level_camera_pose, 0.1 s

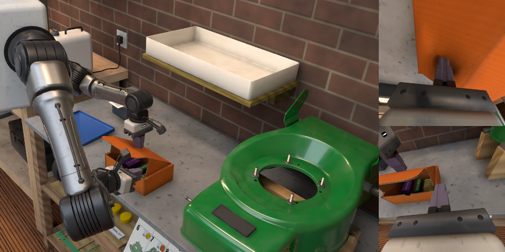R -106 819 1100, 64 25 73, 75 -1 -66, 0. L -124 826 1299, 0 100 0, -68 0 -74, 0. Base. Camera 960, 4 49 87, 100 -8 0
R474705525564525573575499434000 L469706575500600500432500426000 B500500500

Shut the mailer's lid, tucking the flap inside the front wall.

R471701528563529572575499434000 L467712573
